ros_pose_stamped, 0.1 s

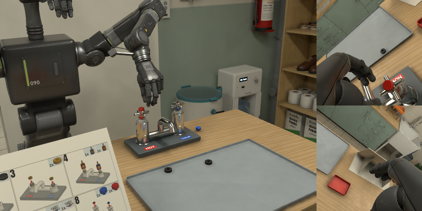R 435 39 1341, 0 0 -100, 100 0 0, 96, tips 15 -12 123, 21 106 124, 4 106 125, -13 107 122, -28 104 102. L 466 284 1024, 0 1 -100, -100 1 0, 30, tips 15 -24 124, 24 -69 125, 6 -69 125, -10 -40 66, -21 -39 60. Camera 1453 -177 1402, -84 43 -34, 46 88 -4
right_pose: {position: {x: 0.4351, y: 0.0386, z: 1.3411}, orientation: {x: 0.707, y: 0.707, z: 0.000, w: 0.003}}
right_gripper: {position: 0.0960}
right_thumb: {thumb_x: 0.0149, thumb_y: -0.0120, thumb_z: 0.1231}
right_index: {index_x: 0.0211, index_y: 0.1056, index_z: 0.1242}
right_middle: {middle_x: 0.0039, middle_y: 0.1062, middle_z: 0.1253}
right_ring: {ring_x: -0.0125, ring_y: 0.1067, ring_z: 0.1216}
right_little: {little_x: -0.0282, little_y: 0.1044, little_z: 0.1022}
left_pose: {position: {x: 0.4663, y: 0.2842, z: 1.0243}, orientation: {x: -0.702, y: 0.712, z: 0.004, w: 0.001}}
left_gripper: {position: 0.0297}
left_thumb: {thumb_x: 0.0149, thumb_y: -0.0244, thumb_z: 0.1244}
left_index: {index_x: 0.0236, index_y: -0.0688, index_z: 0.1252}
left_middle: {middle_x: 0.0062, middle_y: -0.0694, middle_z: 0.1250}
left_ring: {ring_x: -0.0098, ring_y: -0.0399, ring_z: 0.0658}
left_little: {little_x: -0.0214, little_y: -0.0393, little_z: 0.0597}

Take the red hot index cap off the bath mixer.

right_pose: {position: {x: 0.4352, y: 0.0386, z: 1.3410}, orientation: {x: 0.707, y: 0.707, z: 0.000, w: 0.003}}
left_pose: {position: {x: 0.4675, y: 0.2610, z: 1.0266}, orientation: {x: -0.685, y: 0.728, z: 0.002, w: -0.001}}
left_thumb: {thumb_x: 0.0146, thumb_y: -0.0242, thumb_z: 0.1240}
left_index: {index_x: 0.0237, index_y: -0.0690, index_z: 0.1252}
left_middle: {middle_x: 0.0062, middle_y: -0.0692, middle_z: 0.1250}
left_ring: {ring_x: -0.0099, ring_y: -0.0404, ring_z: 0.0659}
left_little: {little_x: -0.0212, little_y: -0.0389, little_z: 0.0595}
